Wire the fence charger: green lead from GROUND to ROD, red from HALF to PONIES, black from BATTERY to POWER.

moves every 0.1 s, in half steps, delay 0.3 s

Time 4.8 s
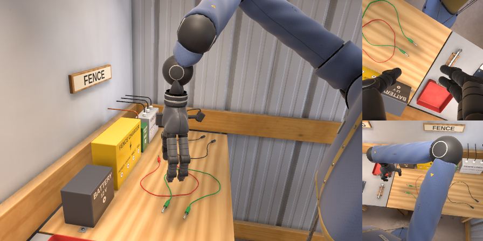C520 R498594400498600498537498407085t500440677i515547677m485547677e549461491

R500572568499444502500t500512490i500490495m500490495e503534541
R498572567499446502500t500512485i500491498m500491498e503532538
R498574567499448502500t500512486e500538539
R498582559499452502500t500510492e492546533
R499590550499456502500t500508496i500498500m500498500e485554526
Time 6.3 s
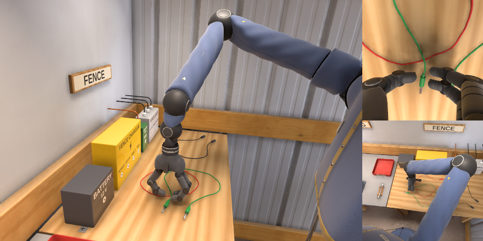C520 R496646432501600493597497475025t500475658i515523660m485523660e543492511

hold
hold
R502496494
hold
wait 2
R501500496
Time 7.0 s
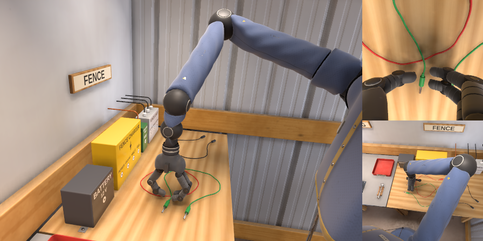C520 R496646432501600493597497475025t500475659i515524660m485524660e543492510

R500502493500502500500
R500506490500504500500
R500506490
R500508490500502500500
R500508490500502500500
R500508490500504500500
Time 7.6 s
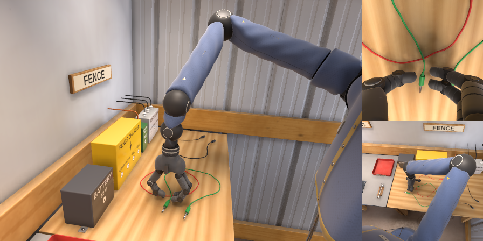C520 R496647431501600493596497473025t500475659i515524660m485524660e542493510

R500506490
R500508493
R501508496
R501510498
R501510498
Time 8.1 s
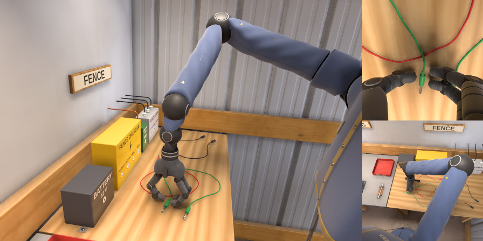C520 R496649429501600492596497471025t500475659i515524660m485524660e541496509

R501510498
R501498498i500500501
R501496498
hold
hold
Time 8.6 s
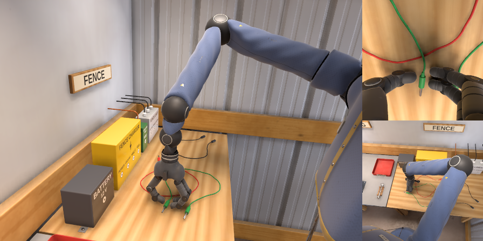C520 R496651429501600493596497471025t500476658i515524659m485524660e540497509

Ri500500501
hold
R501500496
R498502492499502502500
R498502489t500505500i500495500m500495500
R500502490
Ri500496501m500495500
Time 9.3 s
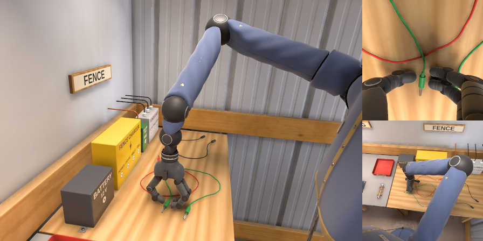C520 R496651429500600492596497471025t500475658i515523660m485524660e540497509

Rt500503500i500496501m500495500
Ri500496501m500495500
Rt500503500i500496501m500495500
Rt500503500i500496501m500495500
Rt500500501i500496501m500500501
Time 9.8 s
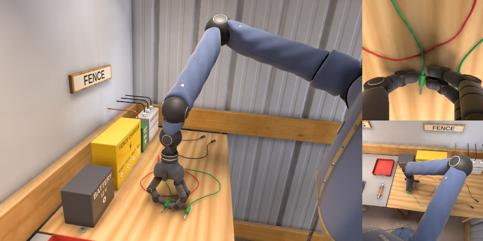C520 R496651428500600492596498471012t500481658i515516659m485516660e540497509

Rt500498500i500496501m500501500
Rt500507497i500495498m500494497
Rt500516490i500489493m500486492
Rt500524484i500483489m500479488
Rt500523484i500482489
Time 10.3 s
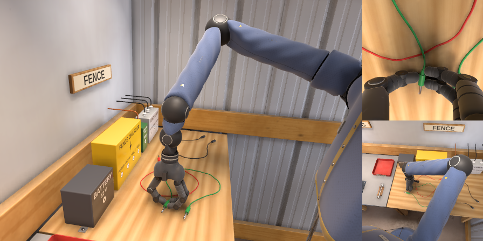C520 R496651428500600492596498471008t500482658i515511659m485514660e540497509

Rt500522485
hold
Rt500522485m500480488
hold
R499494497
R501478498
R501458498501504498500
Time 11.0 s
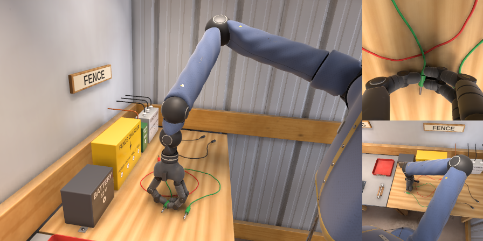C520 R496651428500600492596498471004t500485657i515511658m485512659e540498509

R501438498501514498500
R498424503502528501500e525458512
R492418519502542501500e535456524
R485426536500554500500e540466534
R479446556499560497500e538486543
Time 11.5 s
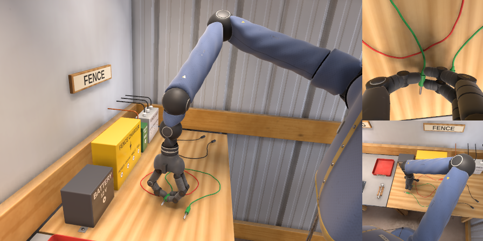C520 R495640428499600492592498461004t500485657i515511658m485512659e544490511

R474468567499562497500e533502544
R472488570501562498500e527516542
R470496572503564499500e523520540
R472498573501564498500e523522537
R469498573500562500500e523522537
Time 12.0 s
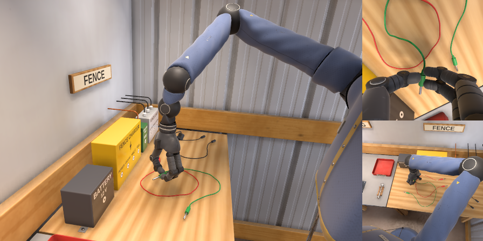C520 R489628443496600494560497420004t500485657i515511658m485512659e553486521

R465506576502560501500e516526530
R462516573502554501500
R459534559501542498500
R462548545501528498500
R468550522502512501500
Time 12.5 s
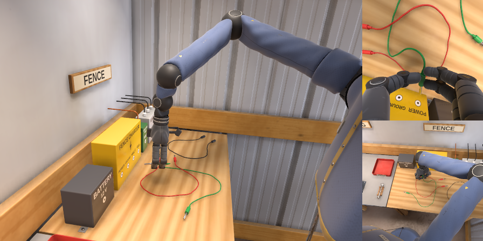C520 R480630463494600496509497400004t500485657i515511658m485512659e558492529

R478540507
R488518499
R496502499502500501500
R499496497
Re496498495
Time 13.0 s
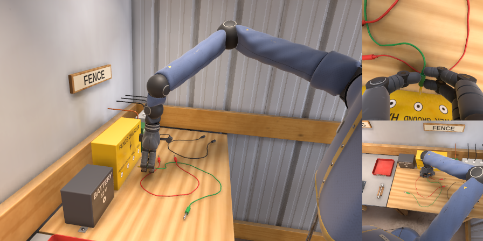C520 R473641469495600497496497400004t500485657i515511658m485512659e555501530

hold
hold
hold
R483496496500504500500
R463494494500510500500
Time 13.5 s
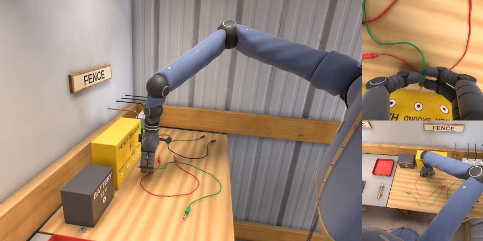C520 R473640469494600498496497400004t500485657i515511658m485512659e554500529

R453494495500510500500
R458496498500506500500
R468498500
R480498501
R490496500
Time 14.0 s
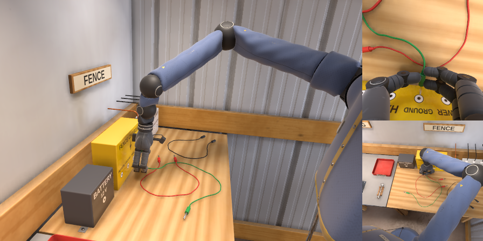C520 R464640469495600498491497400004t500485657i515511658m485512659e550502525

hold
R502498497502500501500
R502498497
hold
hold
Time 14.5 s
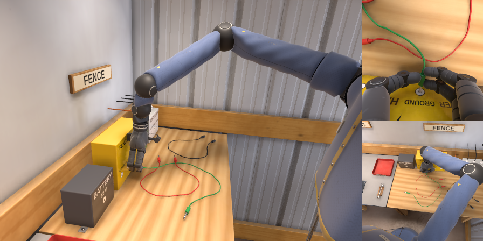C520 R461640469494600498490497400004t500485657i515511659m485512659e549503524

R497498498
R491498499
R488498499
R488496499
R486496500
R484496499e491502489
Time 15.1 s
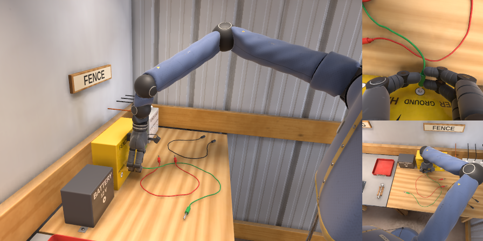C520 R460640470494600498490498400004t500485657i515511659m485512659e548503523

R484496499e491502489
R484494499e491506492
R483494500e491506492
R480494501501500503500e491504492
R480494501t500523484i500482489m500479488e493504493
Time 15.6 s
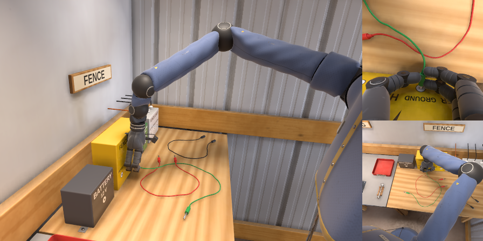C520 R458640470494600498490498400003t500485657i515511659m485512659e547503521

R481494499e493506493
R478494500e487508487
R476494500e485504483
hold
R499500497500500500500
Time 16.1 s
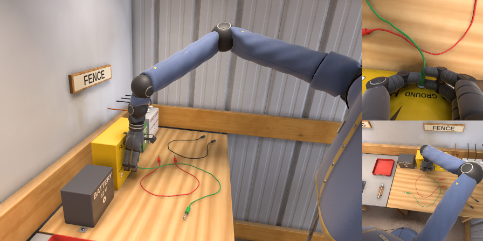C520 R456640470492600498491498400003t500485658i515511658m485512660e547504521

hold
hold
hold
hold
hold
